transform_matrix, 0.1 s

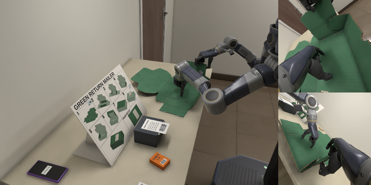R 469 -113 125, 30 21 -93, 75 54 37, 35, tips 14 12 110, 15 80 110, 6 44 75, -10 40 66, -21 39 60. L 536 36 17, 1 0 -100, -32 95 0, 52, tips 14 -2 124, 15 -93 126, 6 -44 74, -10 -40 66, -21 -39 60. Base. Camera 202 1237 742, 40 -76 -51, -89 -46 -2
right matrix: -0.584 0.754 0.300 0.469 0.812 0.544 0.213 -0.113 -0.002 0.368 -0.930 0.125; gripper: 0.035; thumb: 0.014 0.012 0.110; index: 0.015 0.080 0.110; middle: 0.006 0.044 0.075; ring: -0.010 0.040 0.066; little: -0.021 0.039 0.060
left matrix: -0.948 -0.317 0.007 0.536 -0.317 0.948 -0.002 0.036 -0.006 -0.004 -1.000 0.017; gripper: 0.052; thumb: 0.014 -0.002 0.124; index: 0.015 -0.093 0.126; middle: 0.006 -0.044 0.074; ring: -0.010 -0.040 0.066; little: -0.021 -0.039 0.060
base: 0.000 0.000 0.000

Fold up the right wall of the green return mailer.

right matrix: -0.562 0.767 0.309 0.472 0.827 0.521 0.213 -0.084 0.003 0.375 -0.927 0.129; gripper: 0.034; thumb: 0.016 0.013 0.109; middle: 0.006 0.044 0.074; ring: -0.010 0.041 0.065
left matrix: -0.949 -0.316 0.000 0.534 -0.316 0.949 -0.001 0.040 0.000 -0.001 -1.000 0.001; gripper: 0.062; thumb: 0.018 0.007 0.123; index: 0.015 -0.096 0.125; middle: 0.006 -0.044 0.075; little: -0.021 -0.040 0.060
